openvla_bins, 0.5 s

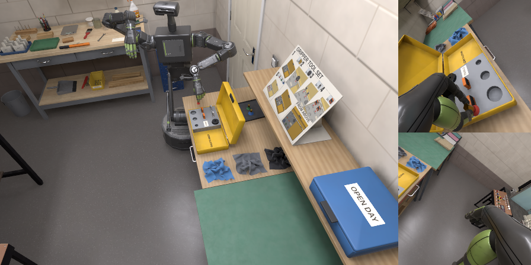R -424 -544 1763, 6 68 73, 0 73 -68, 96, tips 15 -12 123, 21 106 124, 4 106 125, -13 107 122, -28 104 102. L -6 -245 1967, 6 68 73, -29 -69 66, 2, tips 15 -34 124, 16 -56 125, 7 -45 63, -10 -43 56, -22 -41 51. Base. Camera 1397, -6 -68 -73

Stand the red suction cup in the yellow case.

128 128 128 128 128 128 255 128 128 128 128 128 128 128 128 128 128 128 128 128 128 128 113 183 85 130 131 130 1 128 128 128 128 128 128 128 128 128 128 128 128 128 128 128 128 128 128
